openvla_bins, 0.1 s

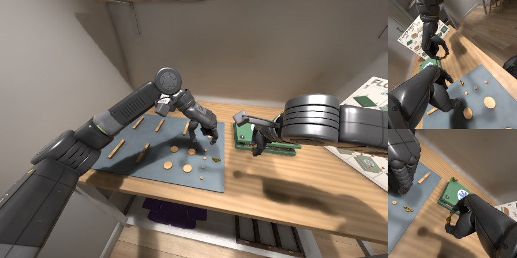R 199 61 422, 0 74 67, 24 -65 72, 16, tips 15 26 124, 16 69 125, 7 45 62, -10 43 56, -22 42 51. L 33 41 449, 3 77 64, -98 -10 16, 27, tips 15 -18 124, 15 -77 125, 6 -43 74, -10 -40 66, -21 -39 59. Base. Head 0 30. Camera 435, 0 -76 -65

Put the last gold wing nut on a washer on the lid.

139 129 126 128 128 128 2 128 128 128 128 128 128 128 128 128 128 128 128 128 128 128 139 136 132 128 128 128 73 128 128 128 128 128 128 128 128 128 128 128 128 128 128 128 128 128 128 128 128
